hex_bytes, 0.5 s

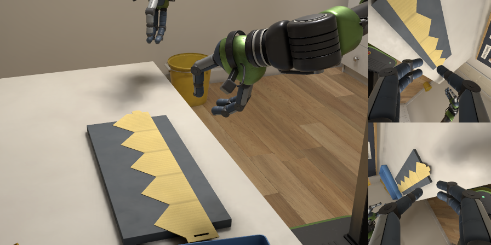R -86 442 1422, -14 76 -63, 17 65 74, 26, tips 0 -22 145, 12 21 147, -12 21 147. L 46 404 918, -41 80 44, -81 -54 23, 26, tips 0 22 146, 12 -21 146, -12 -21 146. Base. Camera 622, 0 44 90, 100 0 0

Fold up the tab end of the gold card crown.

7EF7B98377E98037FECA680080080080080080080080080085F7DD7FA7FF7F97FCC97800800800800800800800800800A55C75805
